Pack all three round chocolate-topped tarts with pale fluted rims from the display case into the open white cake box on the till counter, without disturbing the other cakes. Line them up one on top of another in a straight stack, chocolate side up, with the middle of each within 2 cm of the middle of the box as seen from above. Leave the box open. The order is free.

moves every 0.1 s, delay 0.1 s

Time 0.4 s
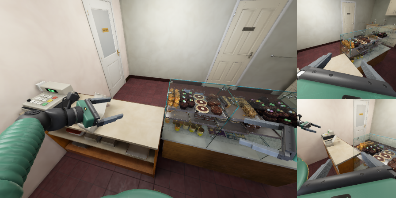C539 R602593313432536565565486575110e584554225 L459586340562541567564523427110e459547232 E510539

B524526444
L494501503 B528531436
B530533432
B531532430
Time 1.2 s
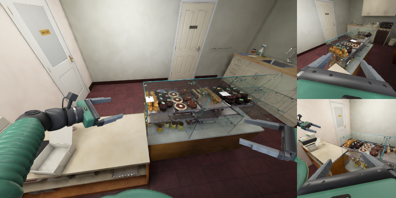C539 R603593312433536564565486575110e589554223 L460587340562541567564522426110e463546228 E510539

R502499496 B510511476
hold
hold
hold
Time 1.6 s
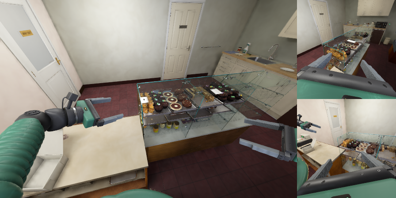C539 R603593312433536564564486575110e588554222 L461586339562541567564522426110e463547230 E510539

hold
hold
hold
hold
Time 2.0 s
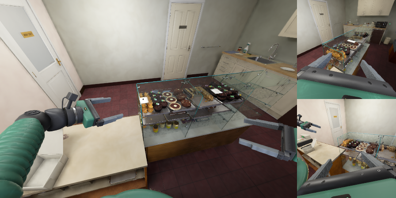C539 R603593312432536564564487575110e586554223 L460586340562541567564523427110e461547231 E510539

hold
hold
hold
hold
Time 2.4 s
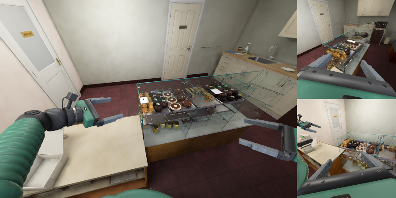C539 R603593312432536564564486575110e587554223 L460586340562541567564522427110e461547231 E510539

E509508
E530525
E551543
E557549
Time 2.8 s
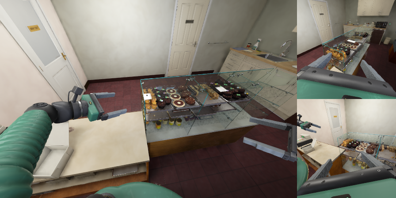C542 R608592306437536569569486571110e586553218 L468585343567541562559522422110e461545234 E514543

E542537
hold
hold
hold
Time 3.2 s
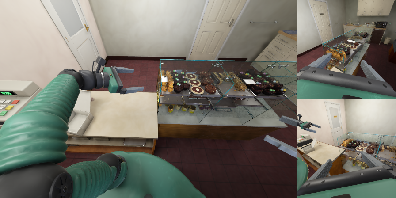C551 R620589288450536579581486558110e583549206 L488582349576541550545522413110e463542243 E524551

hold
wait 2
R499499504500501502500 L503499504501499500500
R499501509499503504500 L509499511502498500500
R500503517498506507500 L519500521504496499500
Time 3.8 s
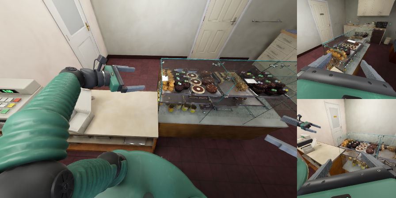C551 R620589288450535579581487557110e583550205 L489582350576541550545523413110e463542243 E525552

R500505524498509511500 L528500528506493499500
R501507529497511513500 L536501531506491498500
R501507529497511514500 L541501531506490498500
R501507529497511514500 L544504526504489497500
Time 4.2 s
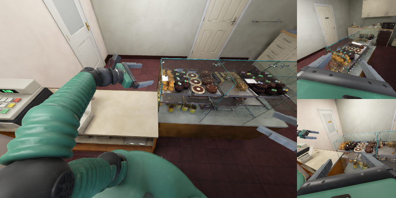C551 R621592299456531584589504545110e584550208 L503583363572535560553528420110e462542246 E525552

R501508528496511515500 L546506520502488496500
R500509527496511515500 L547511512499488496500
R500509526496511515500 L547515505496488497500
R499509524496511515500 L546520497493488498500
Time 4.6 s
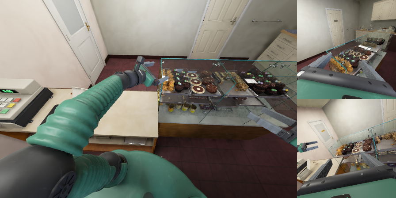C551 R622596311462526589591526531110e586550211 L523587371562532572567526430110e462541250 E525552

R499509523496511515500 L543523491490489499500
R498508521496509513500 L537524487488492500500
R498507518496508512500 L532524485488493501500e511500512
R498507517496508512500 L530524483487494501500e510500515
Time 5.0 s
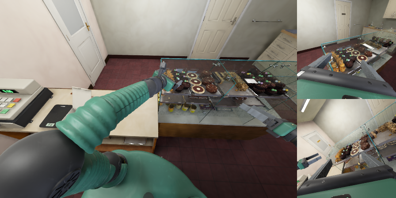C551 R622601321470525592587547516110e587551214 L540597367552542574576516437110e465541255 E525552

R498510518496508513500 L529527481485495503500
R497512520496509514500 L532529477484497504500
R496512521495510515500 L529528478483497505500
R495512520494510515500 L524525479483498506500e496511556
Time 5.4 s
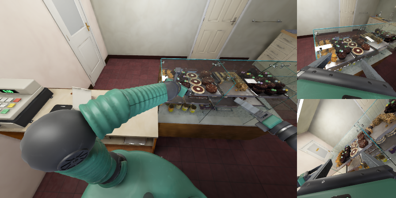C551 R621606330476525594577564503110e589552217 L553609360544560567580507441110e464542271 E525552

R495513519494509515500 L520523478484499506500
R495514518495509515500 L515519481486500506500
R495514516494509515500 L511513485490500504500
R495515515494509514500 L506507490494500502500
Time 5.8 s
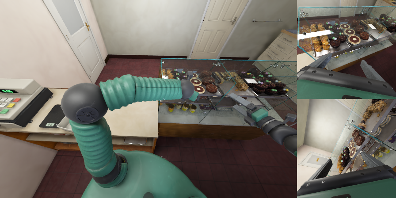C551 R620612337483528594560579487110e590553220 L562618351537577553581501442110e466547287 E525552

R495515515494510514500 L501502495
R494516514493510514500
R492516514493509514500 L498499500500500500500
R492517513493509514500
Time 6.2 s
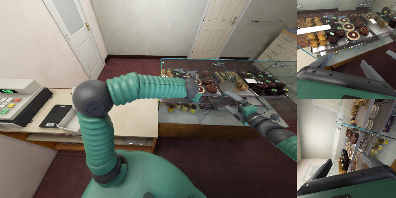C551 R618620344489534593539588472110e592554225 L563619350536579550581500442110e467548289 E525552

R492518513493510514500
R492518512492510514500
R492516510492509513500 L498498499
R493513508494508510500
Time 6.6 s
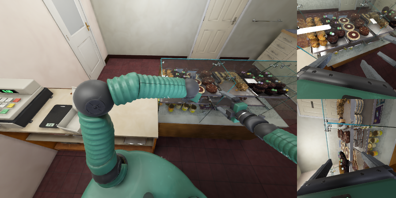C551 R616627349493541591518590460110e592555228 L563620350536579550581500442110e467548289 E525552

R494509506496505507500
R496505503497503505500
R498501501
hold
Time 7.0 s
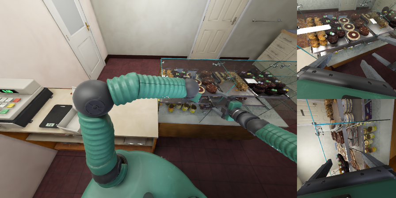C551 R614632352495547588503588453110e593556232 L563619350536579550581500442110e467548289 E525552

hold
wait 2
R498498499 L498498499
R497497498 L496497499
hold
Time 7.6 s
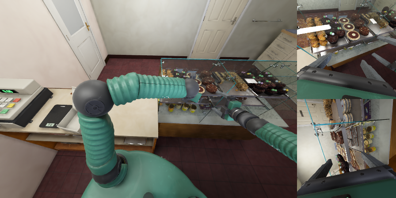C551 R614632352495547588503588453110e593556232 L563619349536579550581500442110e467547289 E525552

hold
R498498500
hold
hold
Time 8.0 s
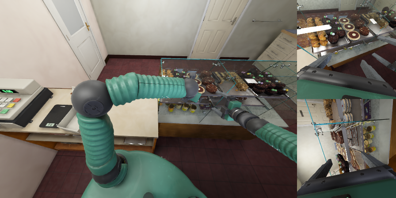C551 R613632352495547588503588453110e592556232 L563619349536579550581500442110e467547288 E525552

R501502504500501500460
R506506510500502500460
R513512519499503500460
R518517528498505500461
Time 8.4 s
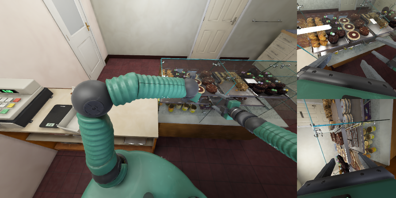C551 R616634355496547588502588453079e595557233 L563619350536579550581500442110e467547288 E525552

R519520532498505499500
R518520532498505499500
R512516529
R506513525500502500500
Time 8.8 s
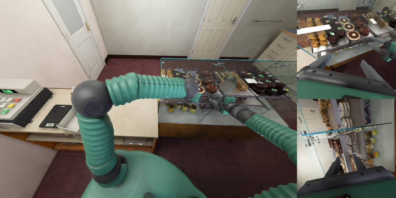C551 R623643368502550587499587450047e600567244 L563619349536579550581500442110e466547288 E525552

R502511523
R500512521500501499500
R500512515500501499500
R499510506500501500493
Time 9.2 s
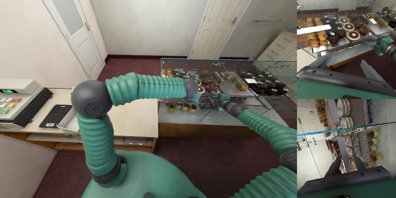C551 R625649378503550586499586450047e602575253 L563619349536579550581500442110e466547288 E525552

R499505498
R499500492500500500493
R499498488501500499500
R499499485501500499492
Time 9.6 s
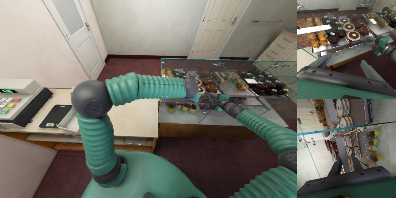C551 R625650378503550587498587450035e604577253 L563619349536579550581500442110e467547288 E525552

R499498485503500500500
R500499485504500500471e508501487
R500498487505500500500e504498491
R500499488504500500500e498495496
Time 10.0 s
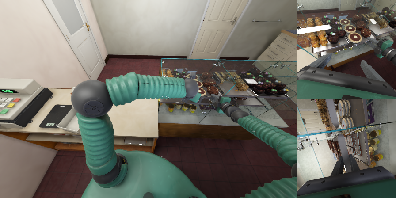C551 R625648373503544590498590456023e609577246 L563619349536579550581500442110e467547288 E525552

R500498490505500499500e496494499
R500497491505500499500e497496499
hold
hold
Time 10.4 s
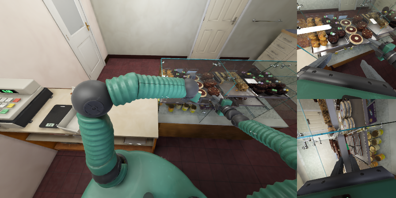C551 R625647370503540591499592460023e607575245 L563619349536579550581500442110e467547288 E525552

hold
hold
R499498494
R499497491503500500500
R499496487504500500500
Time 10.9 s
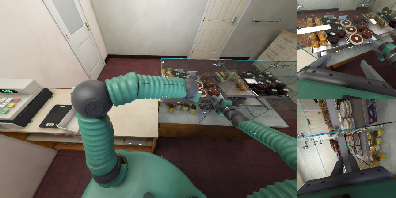C551 R624647369503540592499592460023e606574244 L563619349536579550581500442110e467547288 E525552

R499496484505500500500
R499495480505500499500
R499494477506500499500 L499498498
R499494475507500499500 L502498496499501500500
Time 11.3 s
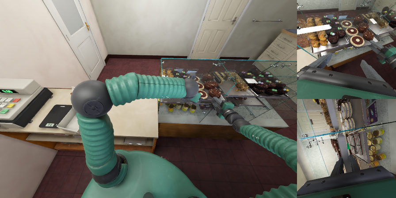C551 R624646364504536593499593464024e606572242 L563619349536579550581500442110e467547288 E525552

R499493474508500500500 L506497493499502501500
R498493473507499500500 L512497488497503502500
R498493472507499499500 L517497484496504502500
R498493473508500499500 L522497481495505502500
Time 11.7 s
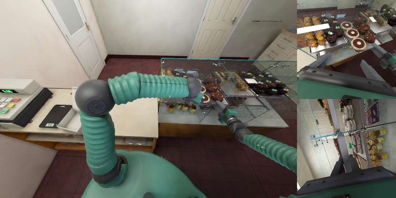C551 R624645354503528596499596472024e606569235 L566619347536581547580500440110e468548290 E525552

R498493473508500499500 L524496480494506503500
R498492473508500500500 L525496479494506503500
R498492473507500500500 L525496478494506503500
R497492473506500500500 L525496478494506502500
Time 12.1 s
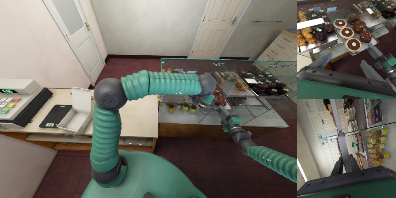C551 R624643343504519598499598481024e607569228 L576618339536586537575498433110e475553297 E525552

R497492473505500499500 L524496478494506502500
R497492473504500499500 L524496478494506503500
R497492472 L524497479495506503500
R497492472502499500500 L523501480495506502500
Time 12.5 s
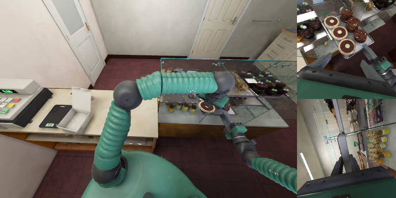C551 R623641332504514599499599486024e606567222 L587617330535590526569495428110e486560301 E525552

R497492473 L521505482495505502500
R497492474 L516509486496504501500
R497492474 L512513490498503500500
R497492475 L507516494499502500500
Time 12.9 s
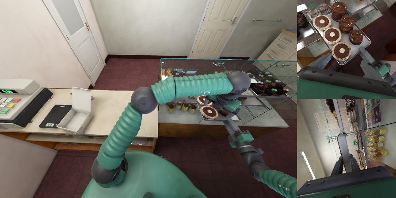C551 R622640320503514599499599487024e602563214 L597621323533593516563491423110e498568302 E525552

R497493478 L503517496
R497493481 L501513497
R497493484 L500509498
R498494487
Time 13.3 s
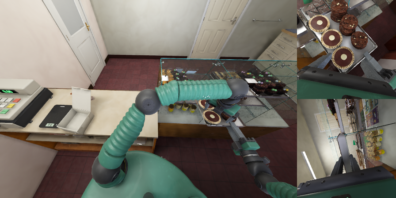C551 R622639311503514599499599486024e599560210 L600628322532593515562491422110e500571303 E525552

R498495491
R498495495 L497498499
R498495498502501499500
R498496498
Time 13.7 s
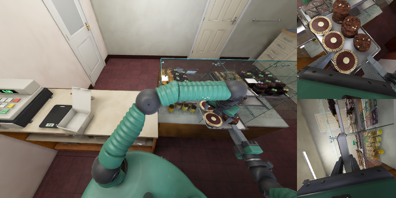C551 R622638308503514599499599486024e598559210 L600629322533593515562491422110e499571303 E525552

hold
hold
hold
hold
L497497497
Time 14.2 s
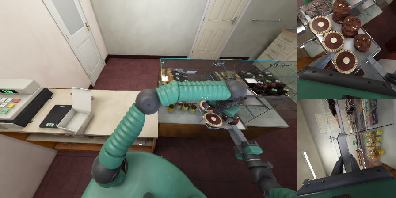C551 R622638308503513599499599487024e598560210 L600629322533593515562491422110e500571303 E525552

hold
hold
hold
L499502499501500498500
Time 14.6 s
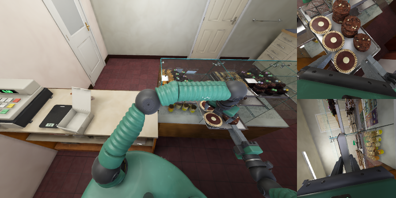C551 R622638308503513599499599487024e598560210 L600628322533593515562491422110e499570303 E525552

L500506499502500497500
L501510499504499496500
L501514499504499495500
L500515499
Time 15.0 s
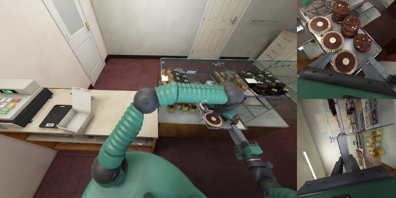C551 R622638308503513599499599487024e598560210 L601632322537591519562491422110e498569303 E525552

L499514498501500498500
L498512498
L498509497
L497504498
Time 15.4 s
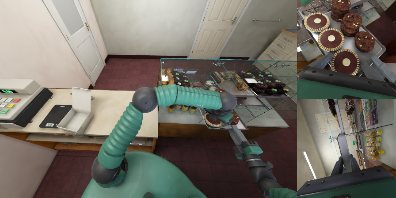C551 R622638308503513599499599487024e598560210 L602639322539590520562491422110e497569304 E525552

hold
hold
L498497499500500500479
hold
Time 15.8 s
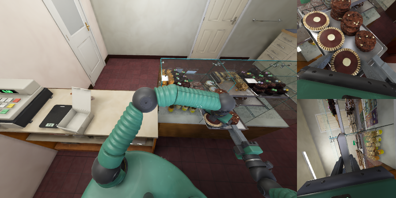C551 R622638308503513599499599487024e598560210 L602640322539590520562491422106e497570305 E525552

hold
hold
hold
hold
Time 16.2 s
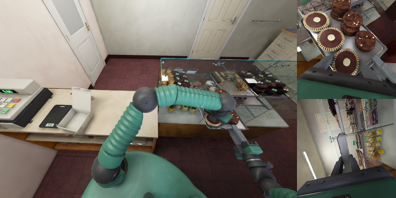C551 R622638308503513599499599487024e598560210 L602640322539590520562491422092e497570305 E525552

hold
hold
L497495499
L497491499
R498495499503501499500 L498484500
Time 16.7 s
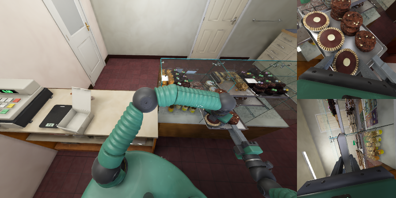C551 R622638308503513599499599487024e598560210 L602639322539590520562491422090e497570304 E525552

L497480500
L496477499
L495477499
L495481499
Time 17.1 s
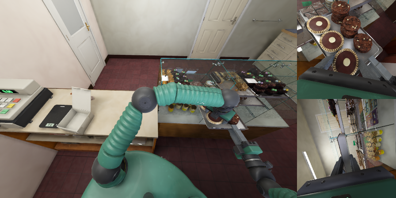C551 R622638308504513599500599487024e598560210 L601632322539590520562491422089e496568303 E525552

L496488498
R498496498503500499500 L497493498
hold
hold
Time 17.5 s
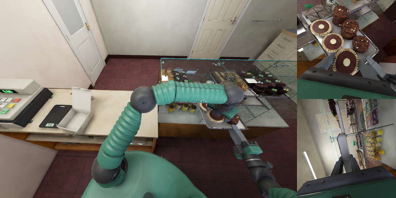C551 R622638308504513599500599487024e599560209 L601628322539590520562491422089e495567303 E525552

hold
L492497501500499500500
L486497503501497500500
L478497507501494500500
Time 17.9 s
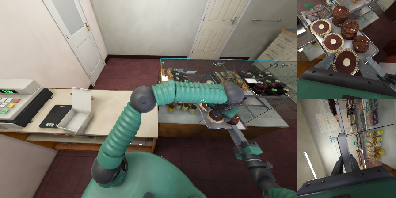C551 R622638308504513599500599487024e599560209 L599628323538590521563491423090e493566303 E525552

L469498510501492500500
R497495499 L459497514502490500500
L451497517502487501500
L446497518502486501500
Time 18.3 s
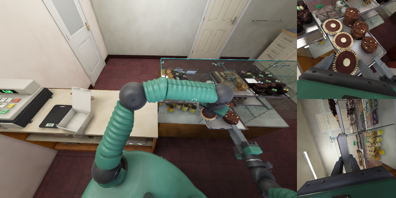C551 R622638308504513599500599487024e599560210 L586628328535589528572493431089e482558300 E525552

L444497519502485501500
L443497519502485501500
L443497519502485502500
L443497518502485502500
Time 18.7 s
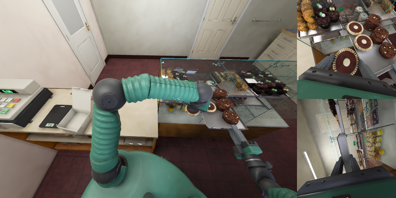C551 R622638308504513599500599487024e599560210 L567627335529589536584495446089e471551294 E525552

L443497517502485501500
L442497516502485501500
L442496515502485501500
L442496514501485502500
